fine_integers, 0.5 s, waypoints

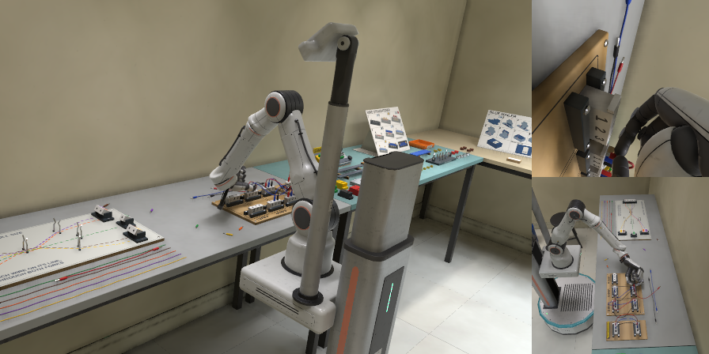R 598 -290 67, -17 -92 -36, 98 -19 0, 0, tips 24 55 155, 28 76 157, 9 64 89, -14 61 80, -31 59 72. Base. Camera -767 1263 785, 61 -73 -31, -74 -66 12
59782,-29020,6683,16392,13567,-11221,0,2359,5539,15450,2784,7625,15741,936,6391,8930,-1432,6126,7964,-3113,5941,7229,0,0,0

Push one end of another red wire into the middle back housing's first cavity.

59432,-28950,5766,16402,13612,-11263,4,2859,7839,14050,3084,5425,14141,936,6389,8941,-1454,6163,7933,-3052,5936,7303,7,-20,2
